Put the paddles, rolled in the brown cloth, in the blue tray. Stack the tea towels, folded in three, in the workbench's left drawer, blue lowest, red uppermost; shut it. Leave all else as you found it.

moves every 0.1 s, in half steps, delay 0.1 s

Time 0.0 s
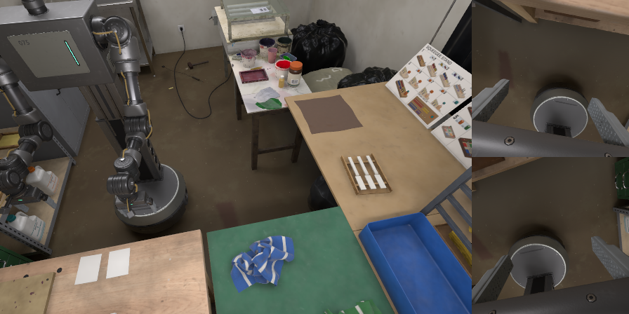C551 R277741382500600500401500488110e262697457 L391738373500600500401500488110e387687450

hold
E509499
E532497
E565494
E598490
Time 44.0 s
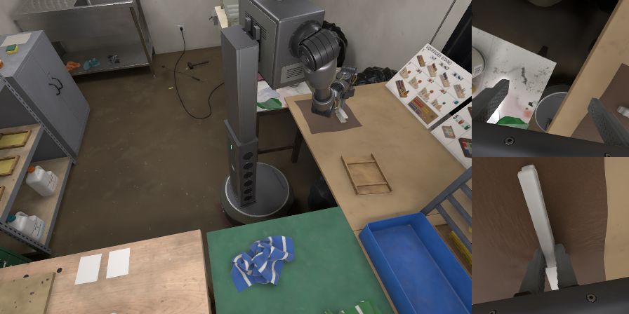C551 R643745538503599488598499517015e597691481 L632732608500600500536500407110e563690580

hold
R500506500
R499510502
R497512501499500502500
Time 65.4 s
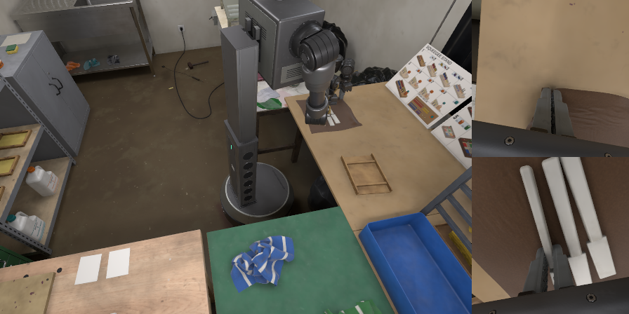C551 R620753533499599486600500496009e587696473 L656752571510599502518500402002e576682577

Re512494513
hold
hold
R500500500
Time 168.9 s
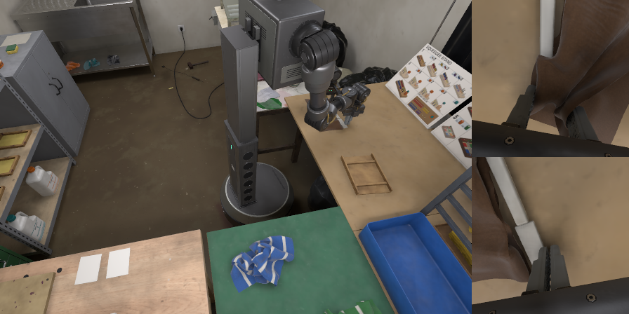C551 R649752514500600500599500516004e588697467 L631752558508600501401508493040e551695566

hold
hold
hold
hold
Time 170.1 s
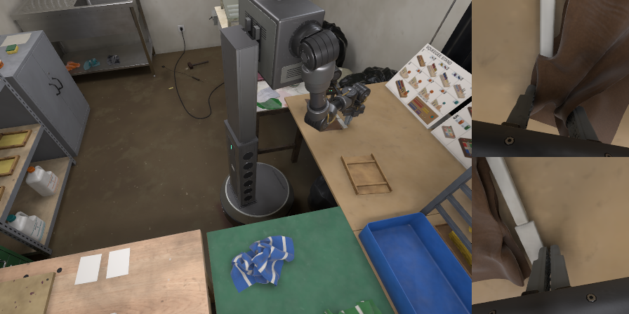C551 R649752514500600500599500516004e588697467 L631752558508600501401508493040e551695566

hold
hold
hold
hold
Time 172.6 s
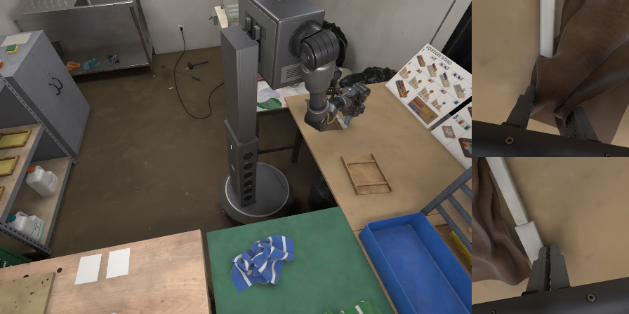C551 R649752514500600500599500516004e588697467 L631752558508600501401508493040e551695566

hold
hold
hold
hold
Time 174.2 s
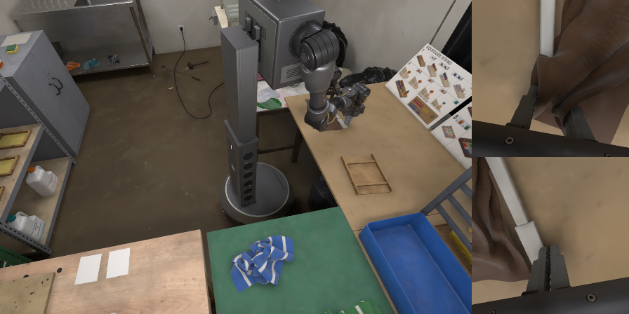C551 R649752514500600500599500516004e588697467 L631752558508600501401508493032e551695566

L500500500500500500497
hold
L500500500500500500497
hold
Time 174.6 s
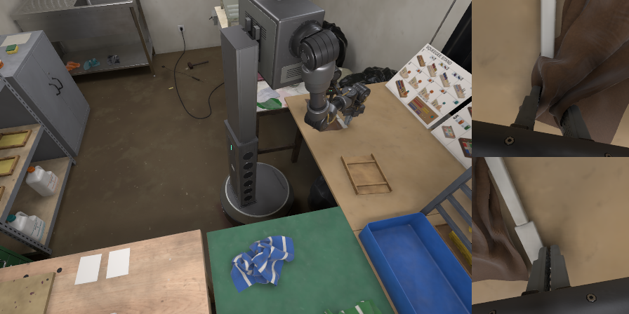C551 R649752514499600500599500516004e588697467 L631752558508600501401508493026e551695566

L500500500500500500497
hold
L500500500500500500497
hold
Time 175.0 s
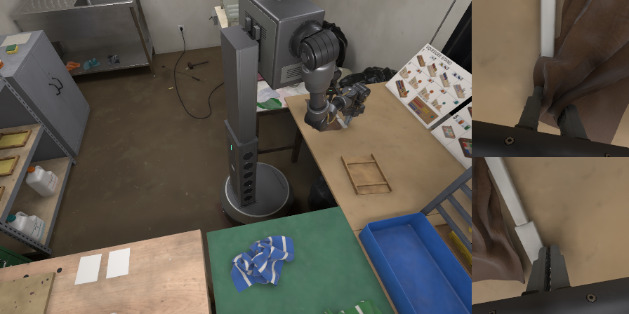C551 R649752514499600500599501516004e588697467 L631752558508600501401508493020e551695566

L500500500500500500497
hold
L502500501500500500497
hold
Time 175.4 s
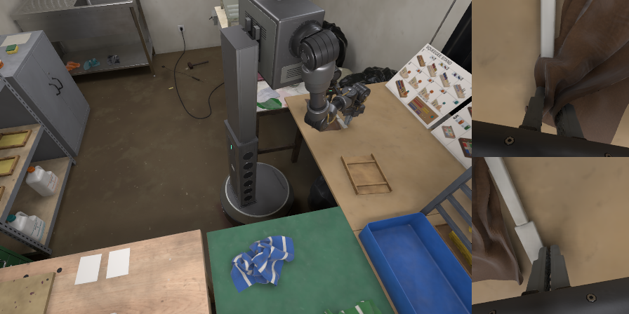C551 R649752514500600500599500516003e588697467 L631752558508600501401508493015e551695566

L500500500500500500497
hold
L500500500500500500497
hold
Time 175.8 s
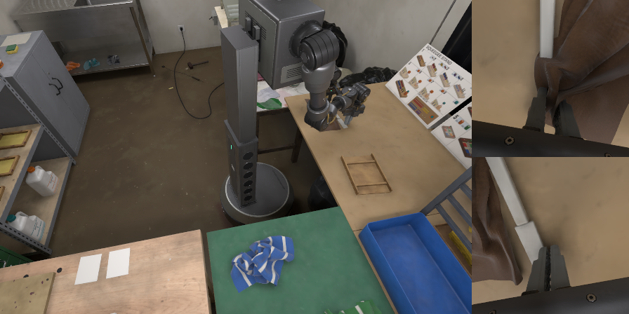C551 R650752514500600500599500516003e588697467 L631752558508600501401508493010e551695566

L500500500500500500497
hold
L500502500500500500497
hold
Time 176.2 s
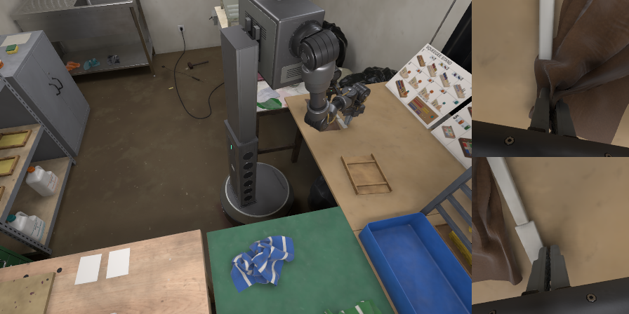C551 R649752514500600500599500516004e588697467 L631752558508600501401508493003e551695566

hold
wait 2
L500500500500500500507
hold
hold
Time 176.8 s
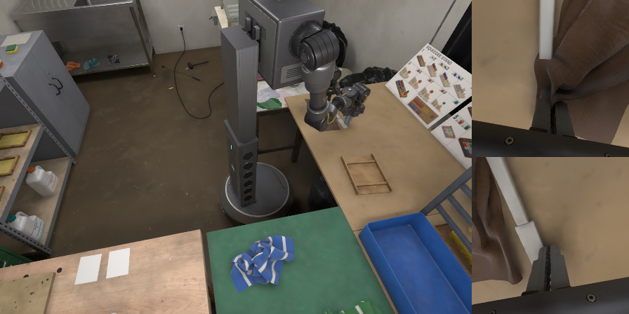C551 R649752514500600500599500516004e588697467 L631752558508600501401508493003e550695566

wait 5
R497494503
R491488507
R487490510
R486498514
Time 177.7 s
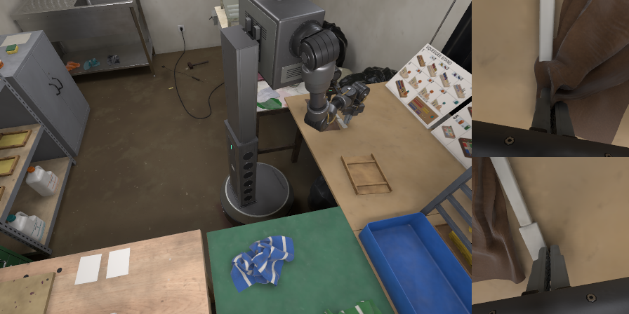C551 R648751515500600500599500516003e588697467 L631752558508600501401508493003e550695566

R492504510
R497506503
R500508500
R500508500
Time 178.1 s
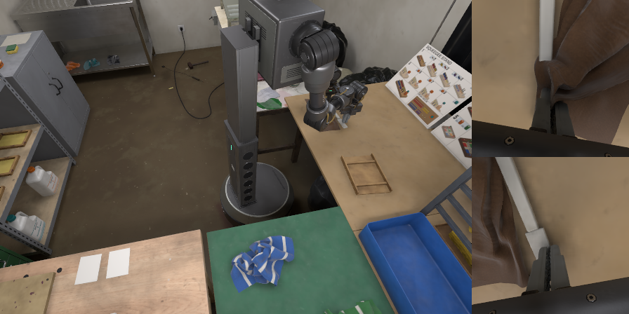C551 R647752516500600500599500516003e587697467 L631752558508600501401508493003e550695566

R508504497
R516502493
R523502492
R523502492
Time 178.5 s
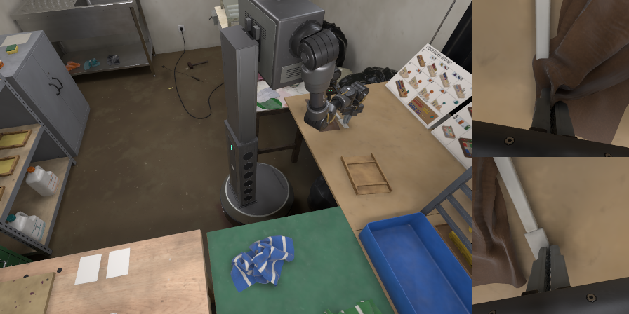C551 R650752515500600500599500516004e589697468 L631752558508600501401508493003e550695566

R521502491
R519502490
R517502485
R514502480
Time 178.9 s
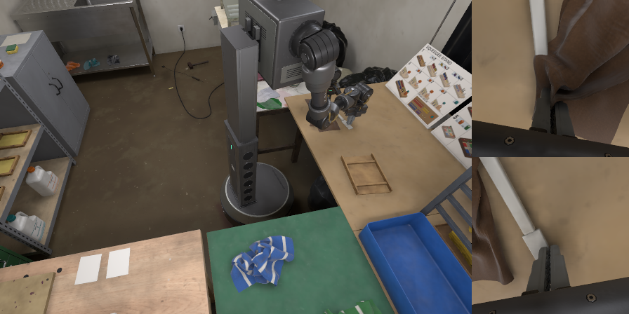C551 R654752513500600500599500516003e591696468 L631752558508600501401508493003e550695566

R511502477
R511502477
R511502477
R512502475
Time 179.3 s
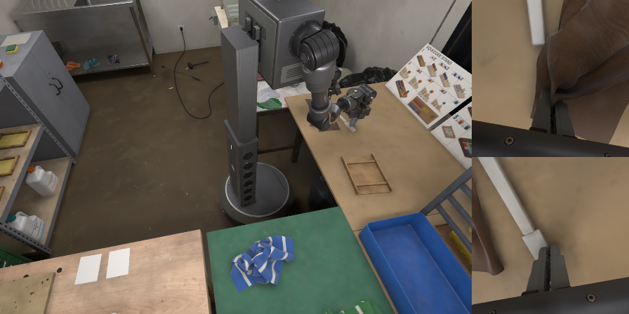C551 R656752509500600500599500516003e591696467 L631752558508600501401508493003e550695566

R512502475
R511502478
R508502486
R502502494
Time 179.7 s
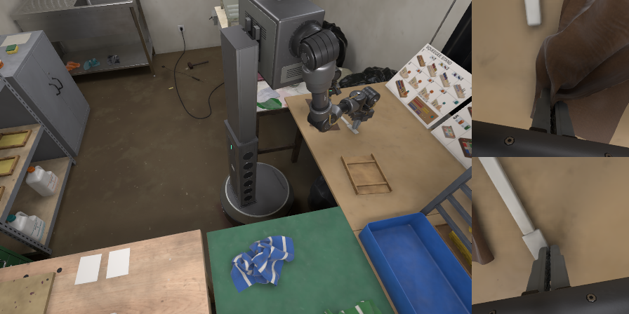C551 R658752504500600500599500516003e591696465 L631752558508600501401508493003e550695566

hold
hold
R507502481 L500500500500500500527
R516502463
R519502456
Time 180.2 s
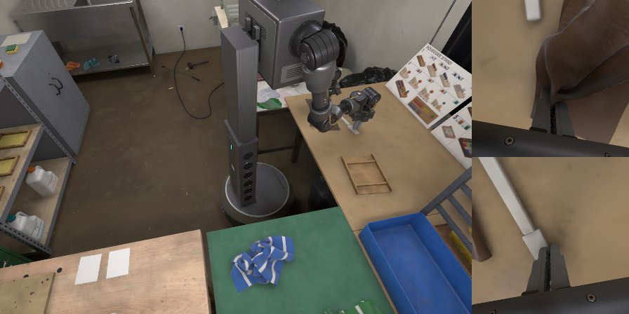C551 R660752501500600500599500516003e592696464 L631752558508600501401508493007e550695566

R519502456 L503498499
R520502454 L501486503499500497500
R520502454 L502472507500500494500
R520502454 L501466509501500492500
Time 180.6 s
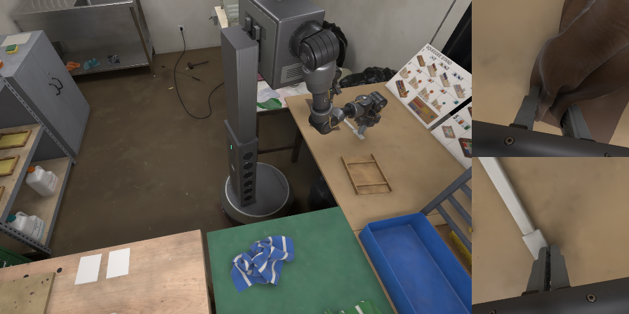C551 R663752493499600500599500516003e592697462 L631751558509600501401509493030e550696566

R519502456 L502466507502500490500
R522502455 L502466507504500491500
R522502455 L500470506503498493500
R520502454 L497480507498486495500
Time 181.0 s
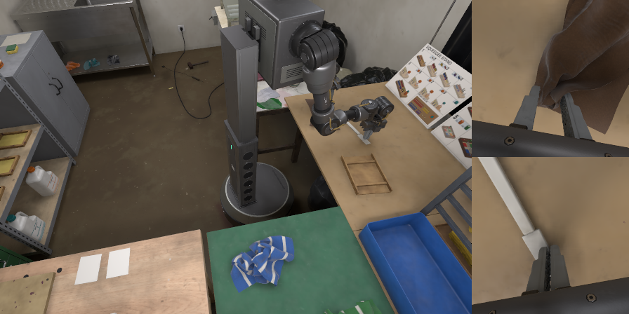C551 R668752483499600500599500516004e594696459 L631743560516599502402516493030e548697571

R519502456 L491494505494474498500
R520502454 L489500506494468500500
R520502454 L490500505494466500500
R519502456 L490500505494466500500
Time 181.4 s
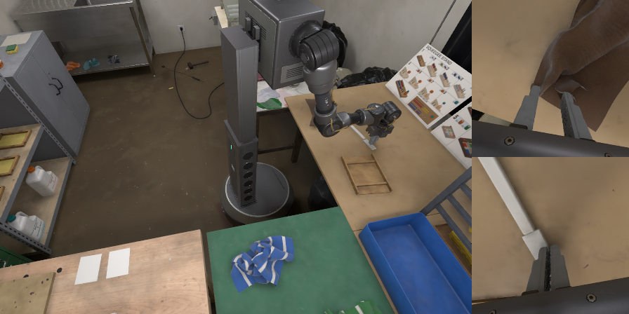C551 R672752472500600500599500516004e597696456 L629740561518598503405518473030e546697574

R518498460 L490500505494466500500
R502474477 L490500505494468500500
R483448500500502500504 L487500506494468498500
R465458518503514499500 L487498506494466498500
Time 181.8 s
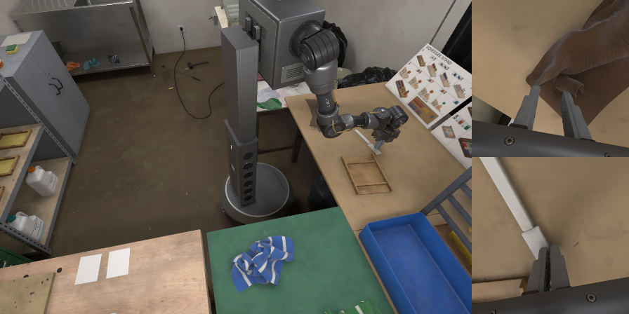C551 R674749466499600500599500516003e597696454 L627740562518598502415517450030e544698576

R454484529503526499505 L487498506494466500503e504498512
R452498535503530499500 L489500506494468500500e504498512
R452500535503530497503e458512492 L490500505494468498500
R453500533503532497500 L490500505494466498500
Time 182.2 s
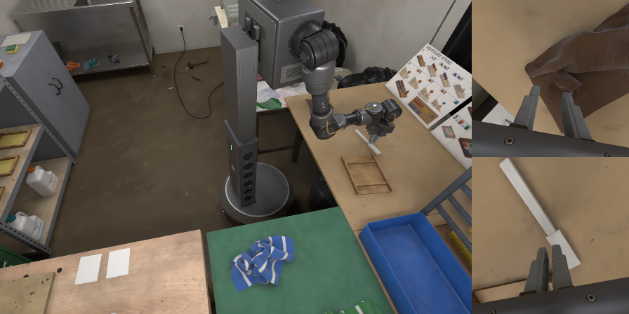C551 R666745471501600502600499501007e590698455 L625740563519598503429515431032e544697577

R451498532505532498503 L488500504494466500500
R450498534505532498500 L487500506494468500500
R453498533503530499500 L487500506494468500500
R453500533503530499500 L489500506494466500500
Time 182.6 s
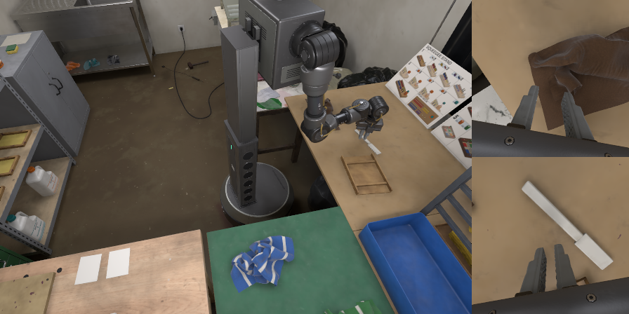C551 R656744478504600505597497477013e581700452 L622740564519598503448513415033e543697580

R453500531505530498505 L490498505494466500500
R453498531505530498500 L490498505494468498500
R453498533503532497500 L489500506494468498500
R453498533503532499500 L487500506494466500500
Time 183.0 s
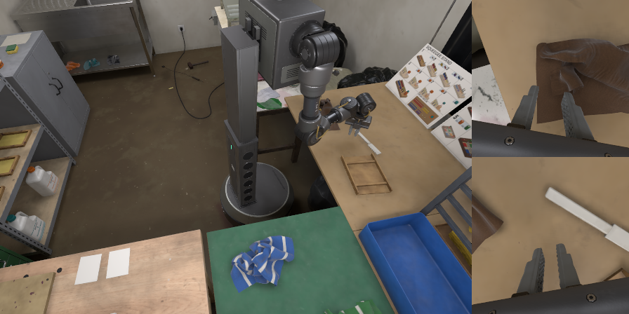C551 R644744486508600506588496452018e573701447 L619740566520598503475508404033e542697584

R453498531504530500505 L488500504494466500503
R453500533505530498500 L490500505494468500500
R453498533505532498500 L489500506494468500500
R453498533505532498500 L490498505494466498500
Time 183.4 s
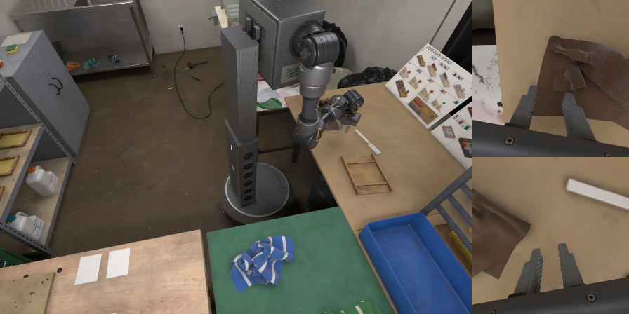C551 R634744493511599506574496433023e571701440 L617740567519598504500504400036e542697587

R453498533503530497505 L490498505494468498500e491500512
R453498531503530497500 L492500503496482499500e490502505
R453498531504530500503
R453498533504532500500
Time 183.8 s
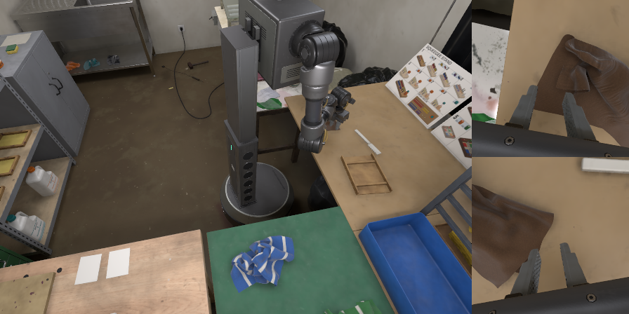C551 R625743499515599506558496419028e575699434 L615740568520598504518500402036e541697589

R453496533505532498500
R453496533505532498500
R453498533504530500504
R453498531504530500500
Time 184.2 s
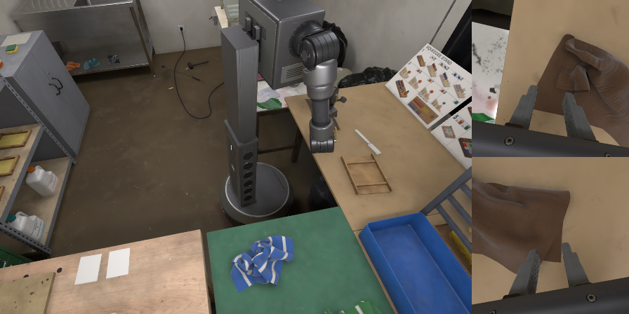C551 R614743506518598505537498407031e586697431 L615740567520598504518500402036e541697588

R456498530505530498500
R474498518503518499500
R491498507
hold
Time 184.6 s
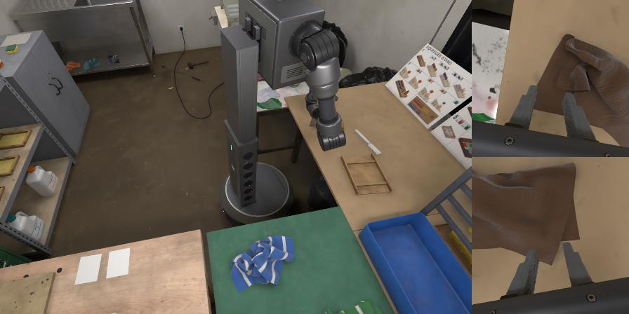C551 R606743512520598504518500402035e594695434 L615740568520598504518500402036e541697588

hold
R496506505501512503500 L504504495499498502500
R492512510501526503500 L508508490499500504503
R489514511499532502500 L511510489499500504500
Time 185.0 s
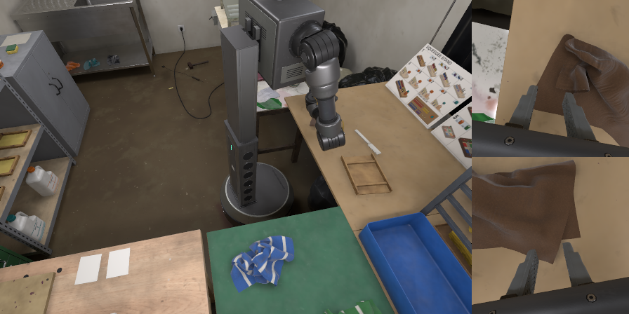C551 R605743512519598504515501401035e593696435 L615740567519598504518500402036e541697588

R492514510499532504500 L509510488500500504504
R490514509500530504500 L509510488
R488514508501530503500 L509508488499500502500
R487514510501530503500 L508510486499500504500
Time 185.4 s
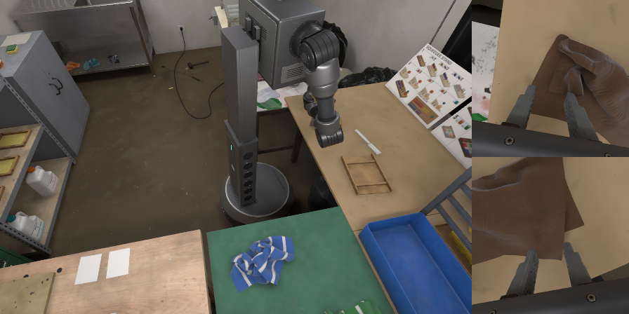C551 R603746514517599499491501400035e593697440 L618743565516599504518501402041e544697583

R490514509500528504500 L509512488
R493514506499518502500 L507516494
R499514502500506500500 L503524499
R500514500 L500526500
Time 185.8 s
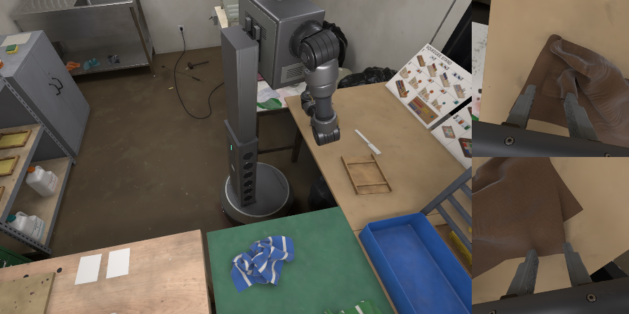C551 R601750516515599496472500404035e591698444 L619746562515599503518500402041e544698575

R498514499 L498526499
R500510500 L498520499
R500510500 L500512500
R500510500 L501508503
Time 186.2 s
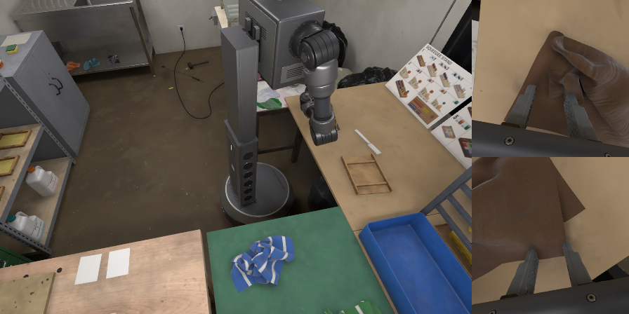C551 R601753516515599496472501404035e588698444 L619751562515599503518500402041e542698569

R500508500500500500494 L500510500500500500494
R502508501
R503508503500500500490 L501502498500500500489
L503500499
